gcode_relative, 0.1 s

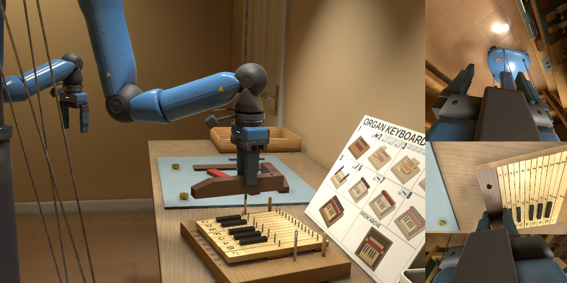R 189 -587 990, 0 0 -100, -56 -83 0, 29. L 344 216 985, 0 0 -100, 0 -100 0, 94. Base. Camera -713 -1118 1300, 80 56 -21, 58 -82 2

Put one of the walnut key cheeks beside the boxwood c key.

T1 G91 G1 X0.2 Y0.4 Z-1.4 A0.0 B0.0 C0.3 S0.3
